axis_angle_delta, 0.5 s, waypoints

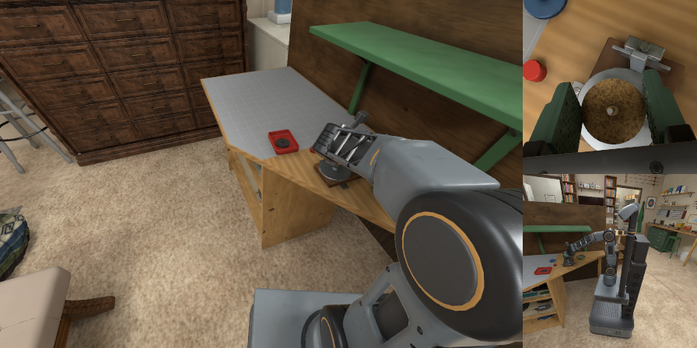R 510 -52 89, 61 -42 -67, -56 -83 1, 53. Base. Camera 20 170 504, 68 3 -73, 5 -100 0

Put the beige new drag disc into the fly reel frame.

position: 0.0 0.0 -3.3; gripper: 4.2
